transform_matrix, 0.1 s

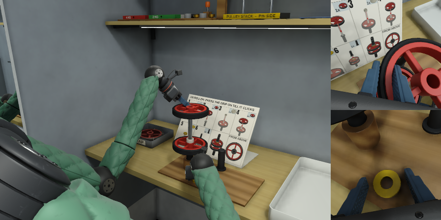R 861 34 25, 54 48 -69, 67 -74 0, 62. L 969 180 298, 57 -44 -70, -61 -79 0, 21. Base. Camera 11 -597 680, 69 66 -31, 69 -72 -2
right matrix: 0.513 0.671 0.536 0.861 0.467 -0.741 0.482 0.034 0.720 0.003 -0.694 0.025; gripper: 0.062
left matrix: 0.551 -0.614 0.565 0.969 -0.426 -0.789 -0.443 0.180 0.718 0.003 -0.696 0.298; gripper: 0.021
base: 0.000 0.000 0.000

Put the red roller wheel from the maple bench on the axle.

right matrix: 0.512 0.671 0.536 0.862 0.468 -0.741 0.481 0.035 0.720 0.004 -0.694 0.026
left matrix: 0.552 -0.614 0.564 0.968 -0.423 -0.789 -0.446 0.181 0.719 0.008 -0.695 0.283; gripper: 0.001
